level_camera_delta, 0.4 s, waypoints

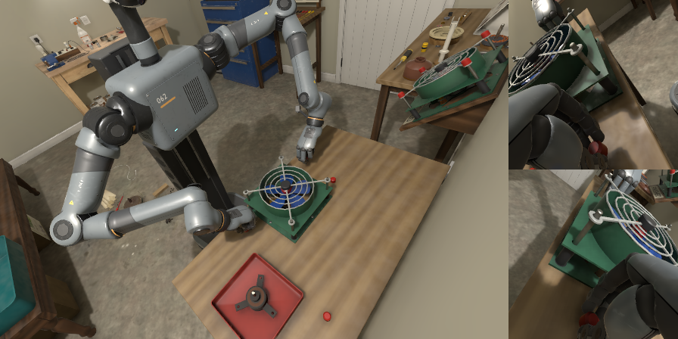R -174 692 393, 0 100 -1, 80 0 59, 12, tips 17 32 123, 25 60 125, 6 60 124, -13 41 59. L 72 694 684, 0 100 -1, 55 1 84, 11, tips 17 -33 124, 25 -62 125, 6 -60 125, -13 -41 58. Base. Camera 731, -15 72 68, 98 20 0

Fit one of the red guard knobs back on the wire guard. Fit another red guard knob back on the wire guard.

R500497500500499500488t501515495i499492497m500493497r500502498 L499497499500500500489t502484495i499509497m500509496r500498498 B500500500
